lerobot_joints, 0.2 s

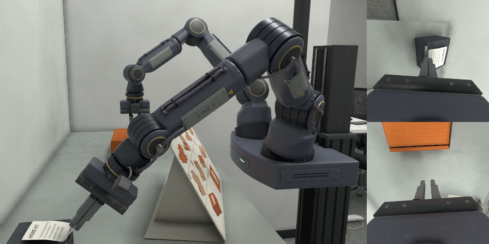R joints -2 42 6 85 -28 58 -70, 536 -180 142, 0 0 -100, -100 -4 0, 14. L joints 42 48 19 73 -13 20 -123, 649 474 104, 63 -4 -77, 77 -4 63, 0. Torso joints 540. Base. Camera 530 1103 422, -14 -97 -19, -99 14 1
{"right_j1.pos": -1.6, "right_j2.pos": 42.0, "right_j3.pos": 5.8, "right_j4.pos": 85.2, "right_j5.pos": -28.0, "right_j6.pos": 58.3, "right_j7.pos": -70.4, "right_grip.pos": 13, "left_j1.pos": 41.9, "left_j2.pos": 47.5, "left_j3.pos": 19.2, "left_j4.pos": 72.5, "left_j5.pos": -13.5, "left_j6.pos": 19.9, "left_j7.pos": -123.4, "left_grip.pos": 0, "t1.pos": 540.3, "forward.pos": 0.0, "left.pos": 0.0, "turn_left.pos": 0.0}

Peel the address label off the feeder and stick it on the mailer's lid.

{"right_j1.pos": -1.6, "right_j2.pos": 41.8, "right_j3.pos": 5.8, "right_j4.pos": 85.4, "right_j5.pos": -28.0, "right_j6.pos": 58.2, "right_j7.pos": -70.3, "right_grip.pos": 13, "left_j1.pos": 40.2, "left_j2.pos": 42.8, "left_j3.pos": 18.5, "left_j4.pos": 72.5, "left_j5.pos": -13.5, "left_j6.pos": 25.5, "left_j7.pos": -121.5, "left_grip.pos": 0, "t1.pos": 540.4, "forward.pos": -0.2, "left.pos": -0.3, "turn_left.pos": 0.0}
